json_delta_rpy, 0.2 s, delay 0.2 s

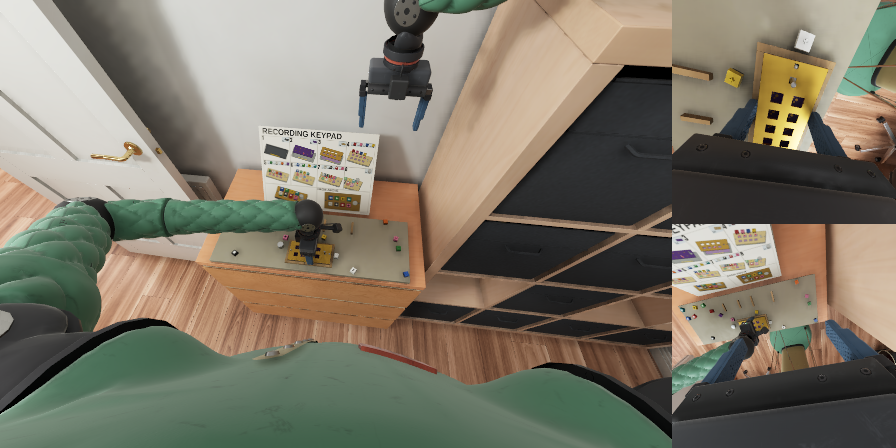R 637 -61 460, 0 0 -100, 0 -100 0, 110. L 508 127 38, -2 1 -100, -100 2 2, 72. Camera 134 9 803, 54 5 -84, 10 -100 0

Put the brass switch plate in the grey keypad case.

{"left": {"position": {"x": 0.0, "y": 0.0, "z": -0.4}, "rotation": {"roll": 0.0, "pitch": 0.2, "yaw": 0.0}, "grip": 0.79}}
